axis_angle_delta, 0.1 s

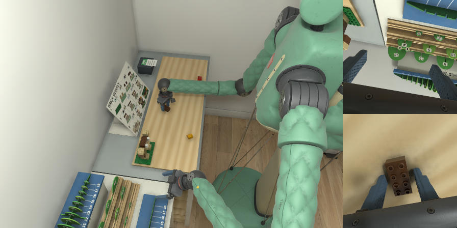R 681 -237 792, 0 0 -100, 40 92 0, 48. L 533 393 950, 77 0 -64, 0 100 0, 110. Base. Camera 358 891 2112, 16 -62 -77, -97 -23 -1

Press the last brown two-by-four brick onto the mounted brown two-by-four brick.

right position: 0.0 0.0 0.0; rotation: -0.11 -0.29 -0.95 0.5; gripper: 0.8
left position: 0.0 0.0 0.0
base: 0.0 0.0 0.0
